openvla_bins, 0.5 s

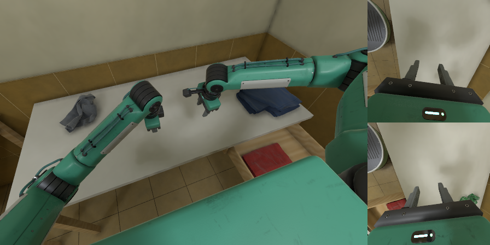R 82 -61 704, -12 38 92, -37 -87 32, 50. L -124 3 651, -8 36 93, -26 -91 33, 51. Base. Head -20 52. Camera 1536, 0 -62 -78

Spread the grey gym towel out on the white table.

128 128 128 128 128 128 116 128 128 128 128 128 128 117 186 228 130 128 128
